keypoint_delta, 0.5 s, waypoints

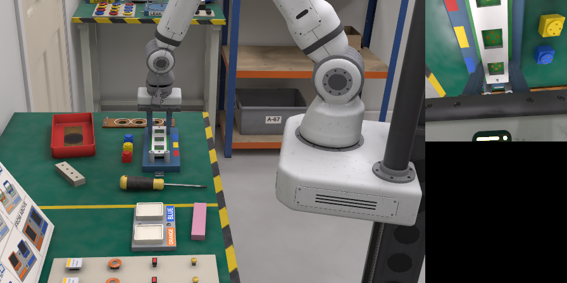R -120 648 1347, -3 98 18, -100 -1 -8, 37. Base. Camera 691, 2 45 89, 100 -4 0

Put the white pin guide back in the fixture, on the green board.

R495475500515500501485500499 B500500500
